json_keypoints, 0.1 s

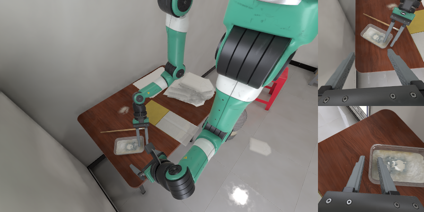R 220 11 738, 11 63 -77, 98 -18 0, 30. L 240 151 886, 35 -63 -69, -88 -48 0, 80. Base. Camera 225 391 1456, -17 -64 -75, -96 28 -2
{"right": {"points": [205.8, -64.2, 830.0, 195.1, 15.6, 737.6, 244.1, 6.7, 737.6]}, "left": {"points": [198.4, 227.1, 969.2, 195.9, 127.3, 885.9, 283.7, 175.1, 886.1]}, "base": [0.0, 0.0, 0.000]}

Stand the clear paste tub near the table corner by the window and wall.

{"right": {"points": [205.6, -64.4, 829.1, 195.0, 15.4, 736.7, 243.9, 6.4, 736.7]}, "left": {"points": [198.3, 227.0, 969.0, 195.8, 127.3, 885.7, 283.6, 175.0, 885.9]}}
